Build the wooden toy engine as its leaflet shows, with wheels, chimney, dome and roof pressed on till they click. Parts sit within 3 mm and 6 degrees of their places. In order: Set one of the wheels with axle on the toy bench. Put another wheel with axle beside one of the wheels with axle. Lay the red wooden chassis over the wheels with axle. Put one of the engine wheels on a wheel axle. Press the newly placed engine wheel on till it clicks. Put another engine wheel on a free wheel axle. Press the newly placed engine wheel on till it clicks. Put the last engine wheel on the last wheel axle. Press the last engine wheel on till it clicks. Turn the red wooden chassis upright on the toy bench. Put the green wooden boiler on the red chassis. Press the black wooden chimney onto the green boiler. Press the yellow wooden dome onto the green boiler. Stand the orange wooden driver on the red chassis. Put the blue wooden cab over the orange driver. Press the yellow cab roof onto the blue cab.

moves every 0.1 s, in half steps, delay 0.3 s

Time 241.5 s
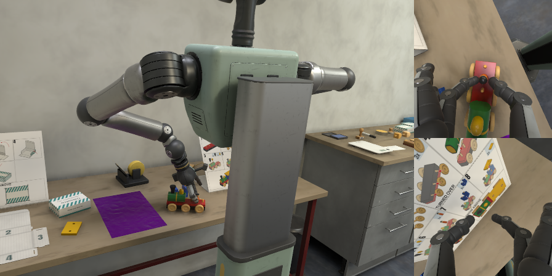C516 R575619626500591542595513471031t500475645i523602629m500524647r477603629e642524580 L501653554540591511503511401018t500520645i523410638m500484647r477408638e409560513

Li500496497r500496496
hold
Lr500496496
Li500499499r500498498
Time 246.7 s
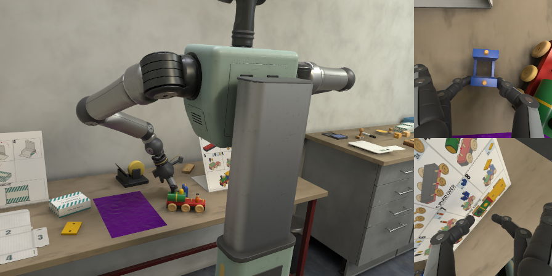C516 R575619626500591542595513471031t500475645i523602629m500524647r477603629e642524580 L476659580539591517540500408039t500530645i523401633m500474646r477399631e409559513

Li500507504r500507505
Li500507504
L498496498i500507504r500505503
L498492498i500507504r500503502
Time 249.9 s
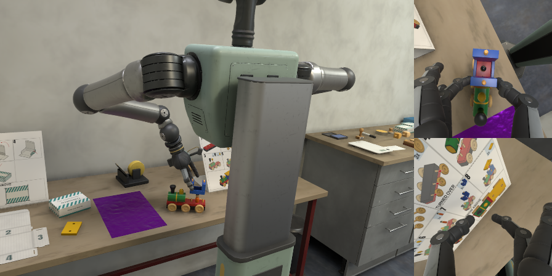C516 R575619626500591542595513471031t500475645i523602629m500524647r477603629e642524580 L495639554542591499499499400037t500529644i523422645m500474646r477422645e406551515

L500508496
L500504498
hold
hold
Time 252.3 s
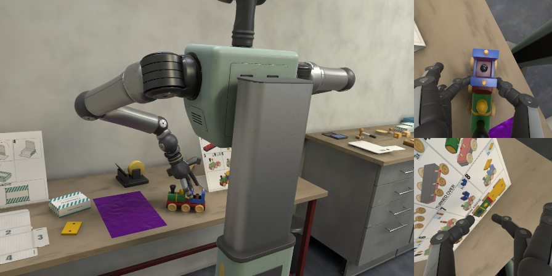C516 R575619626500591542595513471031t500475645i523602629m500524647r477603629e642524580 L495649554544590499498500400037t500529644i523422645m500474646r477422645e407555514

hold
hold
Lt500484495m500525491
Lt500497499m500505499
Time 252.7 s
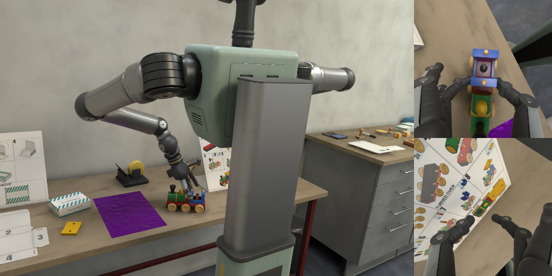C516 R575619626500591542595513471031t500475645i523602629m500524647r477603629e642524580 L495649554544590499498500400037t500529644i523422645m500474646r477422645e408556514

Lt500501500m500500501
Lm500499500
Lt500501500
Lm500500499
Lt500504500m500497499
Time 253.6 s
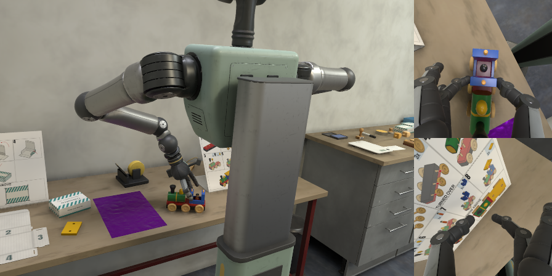C516 R575619626500591542595513471031t500475645i523602629m500524647r477603629e642524580 L495649554544590499498500400044t500532644i523422645m500471646r477422645e408556514

Li500490493r500490493
Li500492494r500492494
Li500495496r500495496
hold
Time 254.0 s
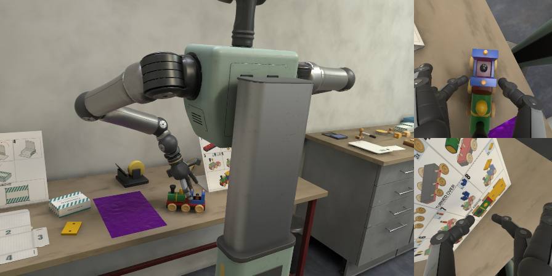C516 R575619626500591542595513471031t500475645i523602629m500524647r477603629e642524580 L495649554544590499498500400056t500538644i523406636m500464646r477406636e408556514

Li500499499r500499499
Li500499499
L500498498
L500492498
L498480498
L498466498
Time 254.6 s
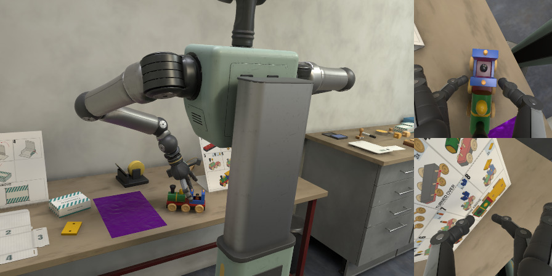C516 R575619626500591542595513471031t500475645i523602629m500524647r477603629e642524580 L495649554544590499498500400056t500538644i523398629m500464646r477398630e408556514

L500456498
L500450498
L498450498
L498462496
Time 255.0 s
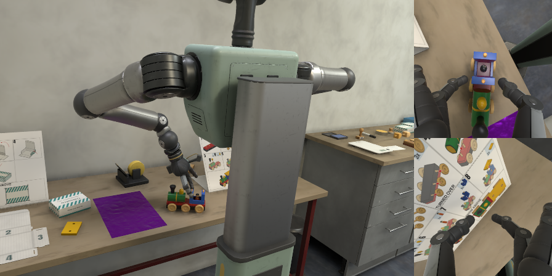C516 R575619626500591542595513471031t500475645i523602629m500524647r477603629e642524580 L495644554544590499498500400056t500538644i523397629m500464646r477398629e407554514

L500476498
hold
hold
hold
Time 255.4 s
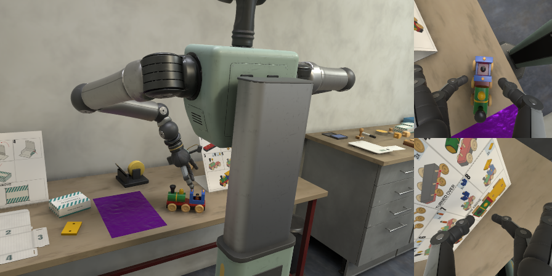C516 R575619626500591542595513471031t500475645i523602629m500524647r477603629e642524580 L495635554544590500498500400056t500538644i523397629m500464646r477398629e405549514

Lt500501501m500499501
Lt500509503m500491502
Lt500522504m500478503
Lt500531501m500469500
Lt500529498m500472498
hold
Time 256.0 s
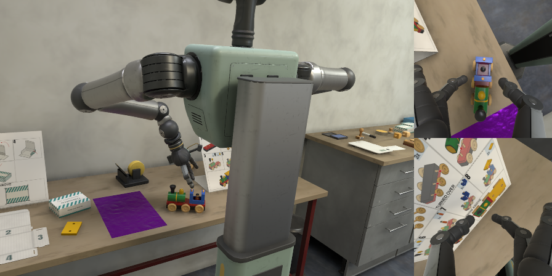C516 R575619626500591542595513471031t500475645i523602629m500524647r477603629e642524580 L495635554544590499498500400061t500540645i523397629m500462648r477398629e405549514

Lm500492498
Lt500504498
Lt500502499
L496496496t500499500m500502500
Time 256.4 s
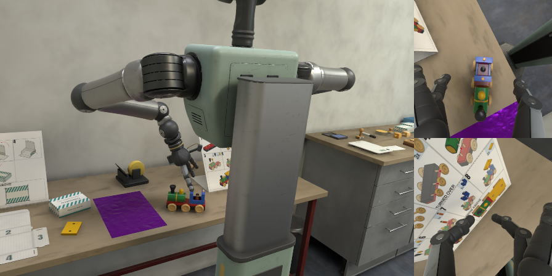C516 R575619626500591542595513471031t500475645i523602629m500524647r477603629e642524580 L495635554544590499498500400125t500572646i523397629m500429648r477398629e405549514

L487492491t500495500m500506500
L472486483502504502500t500491500m500509500e481480484
L448484473506510505500t500490499m500510499e469468469
L425486462508518505500t500491499m500510499
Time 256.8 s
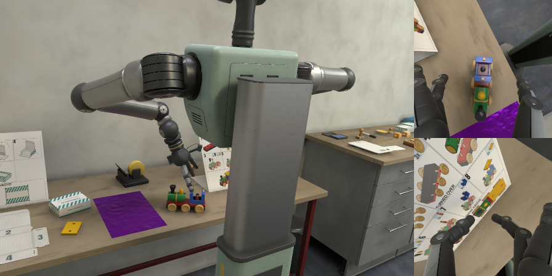C516 R575619626500591542595513471031t500475645i523602629m500524647r477603629e642524580 L495634554544590499498500400126t500575645i523397629m500427647r477398629e404549514

L406488454511528509500t500492500m500510500
L395494447515538514500t500493500m500510500
L391500445517544514500t500494500m500511500
L393504445517546516500t500493499m500511499e467464424
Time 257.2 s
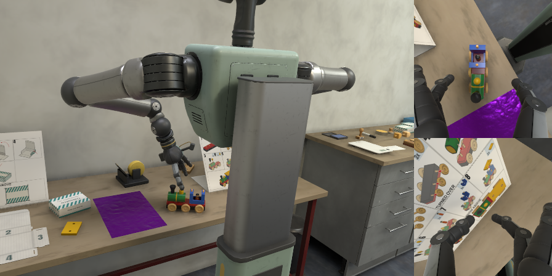C516 R575619626500591542595513471031t500475645i523602629m500524647r477603629e642524580 L484632549541591499490504401106t500564645i523397629m500440647r477398629e398543507

L395506445515548516500t500493499m500511494
L391510447515548516500t500492500m500511491
L395512447513548515500t500492500m500505495
L391514445510550517500t500491497m500502496
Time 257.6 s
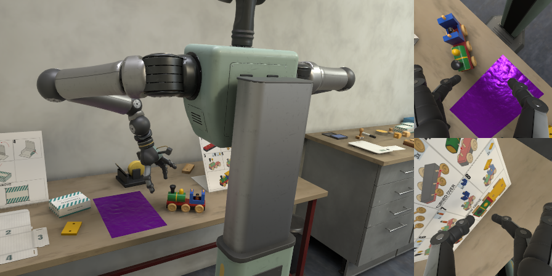C516 R575619626500591542595513471031t500475645i523602629m500524647r477603629e642524580 L461631537532595500459513410086t500556645i523397629m500452646r477398629e389536489

L395516447508548517500t500491493
L393520447508550517500t500492493m500502499e499486434
L396522450506550517500t500492502i500503503m500513497r500503502e500486438
L398524450506548517500t500499498i500500499m500500499r500500499e504490440
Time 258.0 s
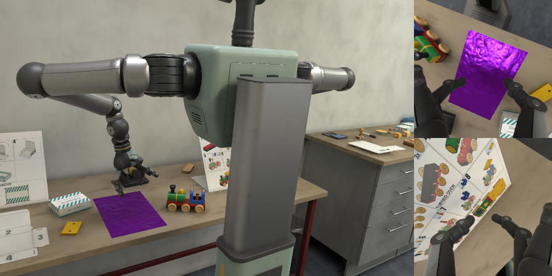C516 R575619626500591542595513471031t500475645i523602629m500524647r477603629e642524580 L437634526520598499428515432067t500547645i523397629m500462639r477398629e386531471

L400530450505546515500t500498498i500500499m500501500r500499499
L406532452503542514500t500493497i500502501m500506498r500502502
L422534458501532512500t500501497i500497498m500496501r500499499
L439534468501520508500t500502497
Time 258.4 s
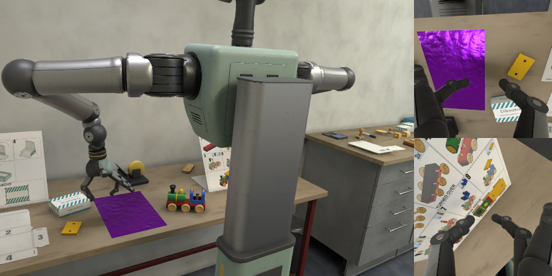C516 R575619626500591542595513471031t500475645i523602629m500524647r477603629e642524580 L413639515509600500407508464051t500538641i523398630m500469636r477400631e386529456

L460530480502510504500t500504498i500494494
L477522488500504502500i500496496m500497500
L488514495r500499500
L496508498i500498498
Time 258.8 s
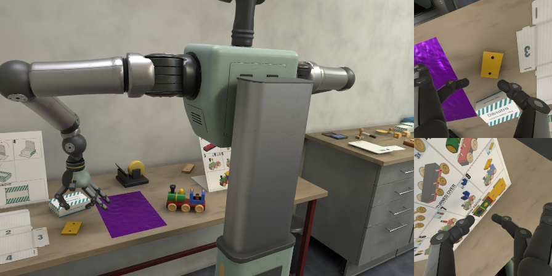C516 R575619626500591542595513471031t500475645i523602629m500524647r477603629e642524580 L395647506501600500401501488052t500536637i523401632m500466637r477399630e388529448

hold
hold
hold
hold
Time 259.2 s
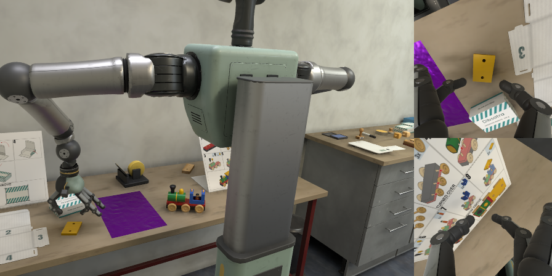C516 R575619626500591542595513471031t500475645i523602629m500524647r477603629e642524580 L392651505500600500401500489058t500539636i523401632m500463637r477396628e388530448

Li500497498
hold
Li500496497
hold
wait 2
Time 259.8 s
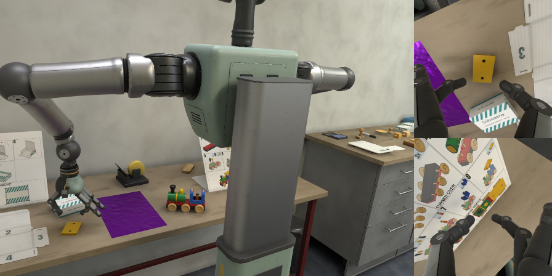C516 R575619626500591542595513471031t500475645i523602629m500524647r477603629e642524580 L392651505500600500401500489058t500539636i523400631m500463637r477397629e388530448

L502500498
hold
Li500498498
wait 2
L502504500
L502510500
L500520498500502500500
L500530500
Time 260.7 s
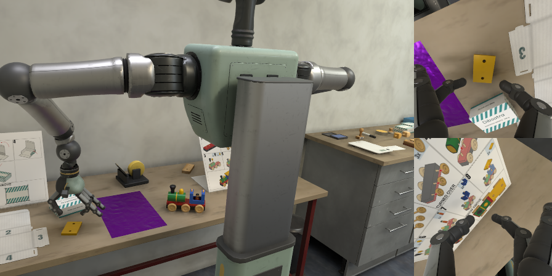C516 R575619626500591542595513471031t500475645i523602629m500524647r477603629e642524580 L392651505500600500401500489058t500539636i523399631m500463637r477397629e388530448

L502538500
L502540500
L502534498
L500524498
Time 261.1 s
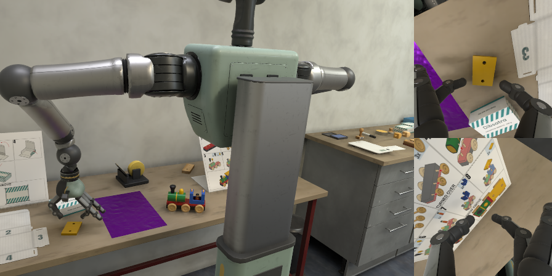C516 R575619626500591542595513471031t500475645i523602629m500524647r477603629e642524580 L392656505500600500400500490058t500539636i523399631m500463637r477397629e387532451

L500514498
L502506498e499500512
hold
L500500500
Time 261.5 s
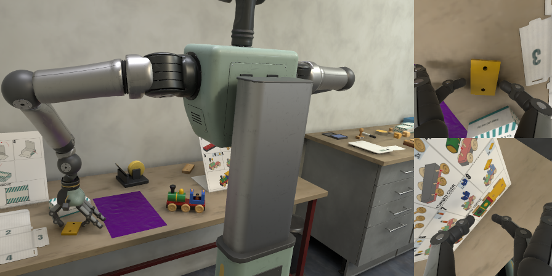C516 R575619626500591542595513471031t500475645i523602629m500524647r477603629e642524580 L392663505500600500400500490058t500539636i523399631m500463637r477397629e387536455

hold
hold
hold
L500500498
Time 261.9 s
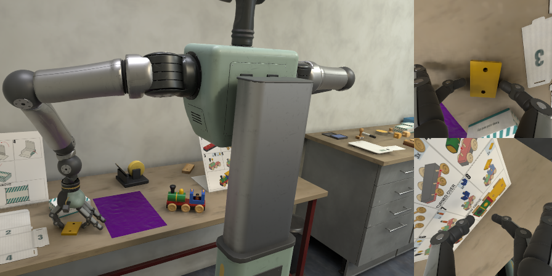C516 R575619626500591542595513471031t500475645i523602629m500524647r477603629e642524580 L392665505500600500400500490058t500539636i523399631m500463637r477397629e387536456

L500504498
L500506498
L502506498
L502498498
hold
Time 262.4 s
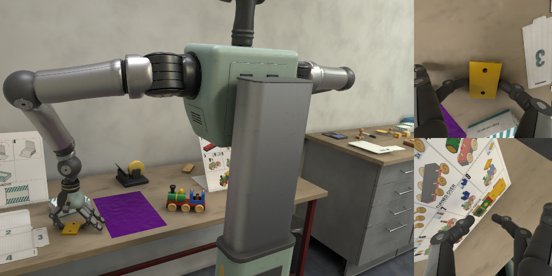C516 R575619626500591542595513471031t500475645i523602629m500524647r477603629e642524580 L392665505500600500400500490058t500539636i523399631m500463637r477397629e387536456

hold
hold
hold
hold
Lt500499499i500498498m500501499
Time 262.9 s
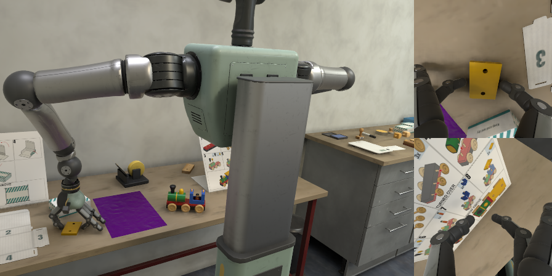C516 R575619626500591542595513471031t500475645i523602629m500524647r477603629e642524580 L392665505500600500400500490058t500539636i523399631m500463637r477397629e387536456

Lt500495494m500505494
Lt500492494m500508494
Lt500490495i500498498
hold
Lm500504499
Lt500504504i500498498m500506498r500501501
Lt500502504i500501500m500510497r500503503
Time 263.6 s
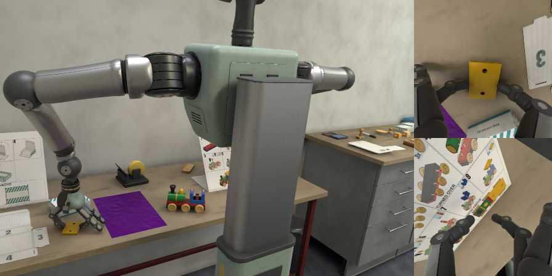C516 R575619626500591542595513471031t500475645i523602629m500524647r477603629e642524580 L392665505500600500400500490044t500532630i523400631m500470631r477397629e387536456

Lt500499502i500502502m500510497r500505504
Lt500498499m500506498r500505504
hold
Lm500504499r500504503
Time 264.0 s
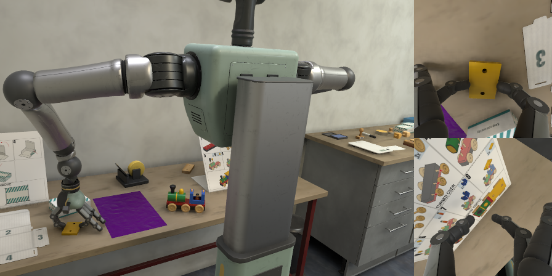C516 R575619626500591542595513471031t500475645i523602629m500524647r477603629e642524580 L392665505500600500400500490044t500533632i523401633m500472631r477398630e387536456

hold
hold
L500496498
L502488498
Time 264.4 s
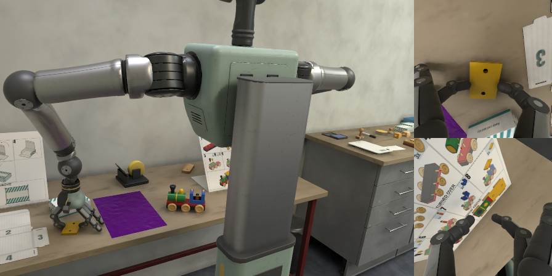C516 R575619626500591542595513471031t500475645i523602629m500524647r477603629e642524580 L392665505500600500400500490044t500534631i523403634m500472631r477403634e387536456

L510470503502502500500t500496498m500506498r500501501
L519452508502504500500
L541440516500512500500t500495498i500501501m500508498r500502502
L564432526500522500500
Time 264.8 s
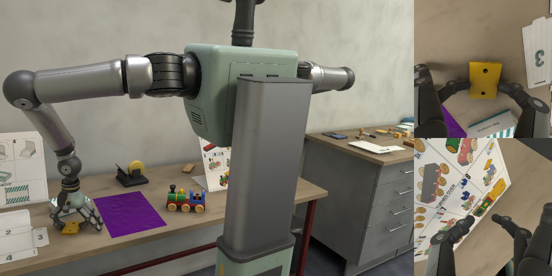C516 R575619626500591542595513471031t500475645i523602629m500524647r477603629e642524580 L392664505500600500400500490044t500534631i523403634m500472631r477406636e387536455

L583436534500534500500t500494497i500502502m500510497r500501500
L599448540498544500500t500493497i500503502m500511496r500499499
L608456547498552500500e492498580
L610464547500554500500t500492497i500503502m500513496r500498498e498496600
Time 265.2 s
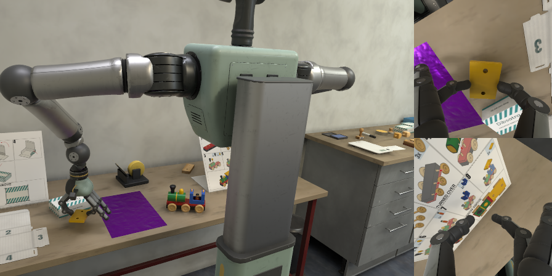C516 R575619626500591542595513471031t500475645i523602629m500524647r477603629e642524580 L401652509500600501400500500044t500533631i523403634m500472631r477407637e387532453

L612468547500556500500t500491496i500505503m500513495r500498499
L612472545498556500500i500506504m500514495r500498499
L612476545500554500500t500490496i500506504m500515494r500498499
L614478547500556498500t500489496i500506503m500516494r500501500e541502637
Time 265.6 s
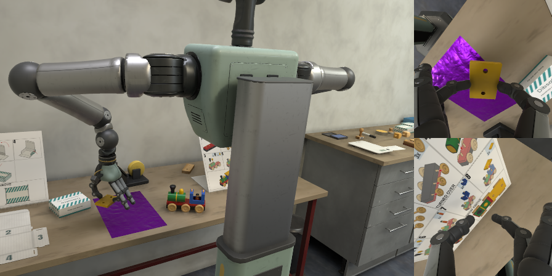C516 R575619626500591542595513471031t500475645i523602629m500524647r477603629e642524580 L423642519500600501407499537044t500533631i523407637m500472631r477410639e386531468

L616480546500556498500e555502638
L614482547500556500500t500489495i500504502m500517493r500502501
L616486548500556500500i500505503r500506504
L616490546500554500500e596484626
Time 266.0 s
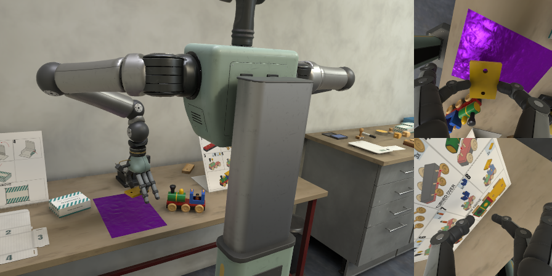C516 R575619626500591542595513471031t500475645i523602629m500524647r477603629e642524580 L448637529500600500431500572044t500533631i523414641m500472632r477410639e391532496

L614494546500554500500e605476615
L612500545500552500500i500501500r500501500e607492595
L601508540500542498500e594508568
L585512533500532498500
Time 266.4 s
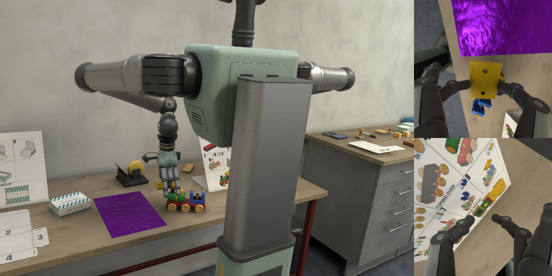C516 R575619626500591542595513471031t500475645i523602629m500524647r477603629e642524580 L473634540500600500467500594044t500533631i523420644m500472632r477414642e409532525

L564514524502518498500i500501500r500503501
L541518516502508500500
L521516508r500505502
L510510503
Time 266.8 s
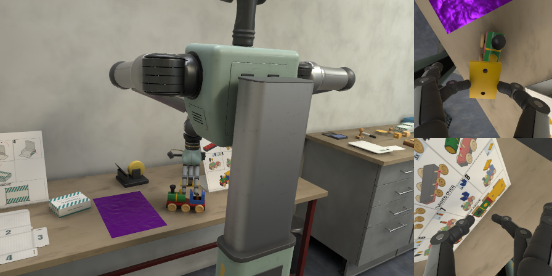C516 R575619627500591542595514471031t500475645i523602629m500524647r477603629e642523580 L496635550499600500500500600044t500533630i523421645m500472632r477416642e430532542

L504504498
hold
hold
hold
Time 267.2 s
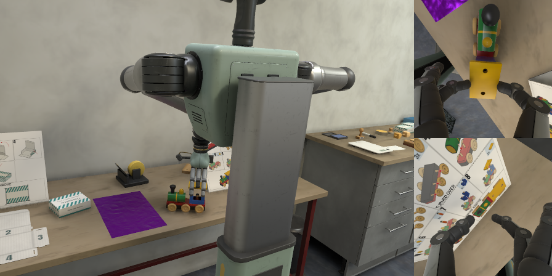C516 R575619626500591542595513471031t500475645i523602629m500524647r477603629e641523581 L502639553499600500503500600044t500533630i523422645m500472632r477421644e437535545

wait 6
L498500498
hold
L498498496
L498498496
hold
L498502498
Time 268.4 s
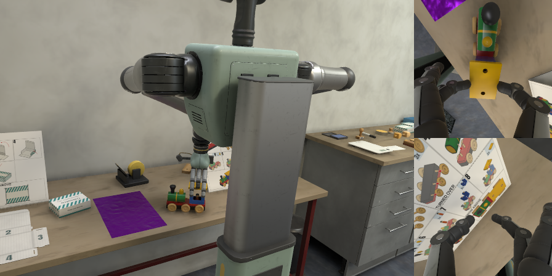C516 R575619626500591542595513471031t500475645i523602629m500524647r477603629e642524581 L502639553499600500503500600044t500533630i523422645m500472632r477421644e437535545

L498504500498500500500
L498506500
L498508498498500498500
L498508498
L498506498
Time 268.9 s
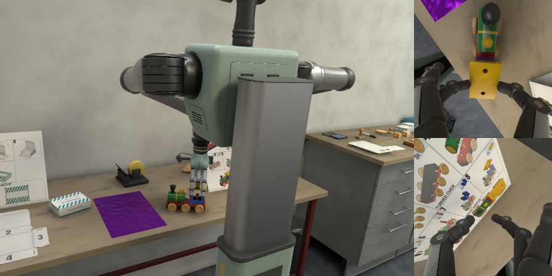C516 R575619626500591542595513471031t500475645i523602629m500524647r477603629e642524581 L502640553499600499503501600044t500533630i523422645m500472632r477421644e437535545

L500506498500500500500
L500504498
L500504498
L500506496
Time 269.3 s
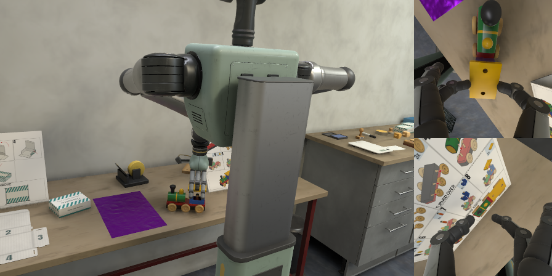C516 R575619626500591542595513471031t500475645i523602629m500524647r477603629e642523581 L501642553500600499503501600044t500533630i523422645m500472632r477421644e436537544

L498506496
L498504498
L498504498
L500504498
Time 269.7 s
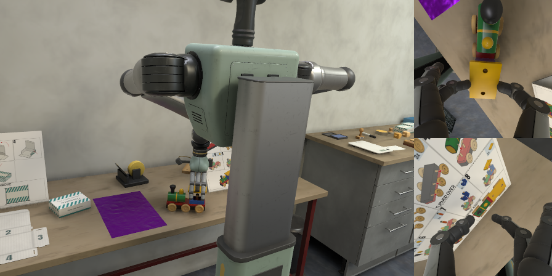C516 R575619626500591542595513471031t500475645i523602629m500524647r477603629e642523581 L502643553500600498503502600044t500533630i523422645m500472632r477421644e437538544

L500504498
hold
L498498498
hold
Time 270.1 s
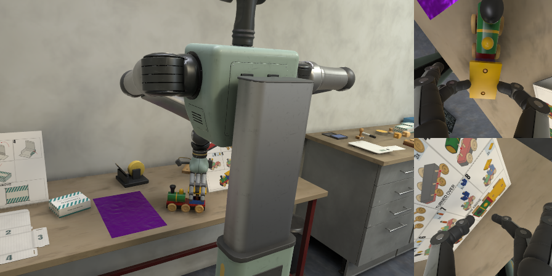C516 R575619626500591542595513471031t500475645i523602629m500524647r477603629e642524581 L502644553500600499503501600044t500533630i523422645m500472632r477421644e437539544

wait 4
Lt500487494m500519492
Lt500481491i500499500m500527486
Lm500529485
L498502496t500480491
L498504496i500501500
L498506496
L498508496
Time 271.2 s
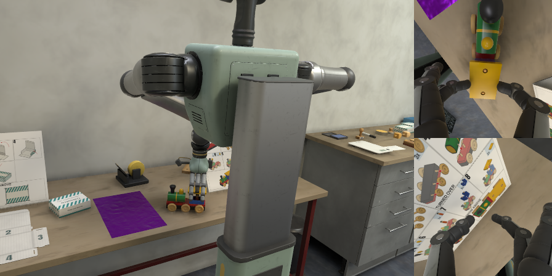C516 R575619626500591542595513471031t500475645i523602629m500524647r477603629e642523581 L501644553500600499503501600043t500533630i523421645m500472632r477421644e437539544

L498510496
L498512496
L498512496
L498516496
L496518496t500481492m500530483r500501501
L498498498
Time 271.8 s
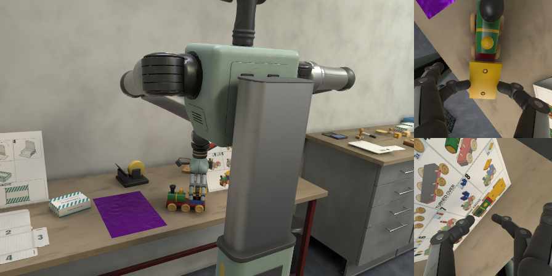C516 R575619626500591542595513471031t500475645i523602629m500524647r477603629e641523581 L502645553500600499503501600044t500533630i523422645m500472631r477421644e437539544

hold
hold
hold
hold
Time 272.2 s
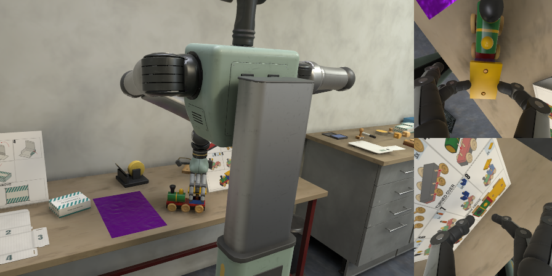C516 R575619626500591542595513471031t500475645i523602629m500524647r477603629e641524581 L502645554500600499503501600044t500534631i523422645m500473631r477422645e437539544

hold
L498500496t500486495m500522490
Lt500496499m500507498
Lt500500501m500500501
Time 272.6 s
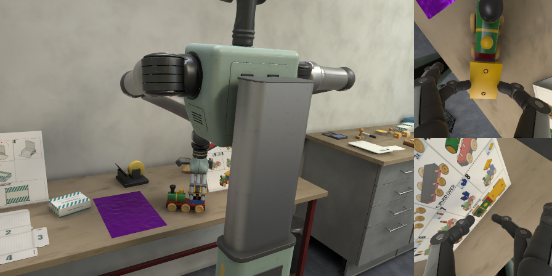C516 R575619626500591542595513471031t500475645i523602629m500524647r477603629e642524581 L502645554500600499503501600044t500534631i523422645m500473631r477422645e437539544

L498500496t500501501m500499500
Lt500502503
Lm500498499
Lt500505506i500498499m500496500r500498499
Lt500508508i500490495m500490507r500490495
Lt500505507i500483491m500491508r500486492
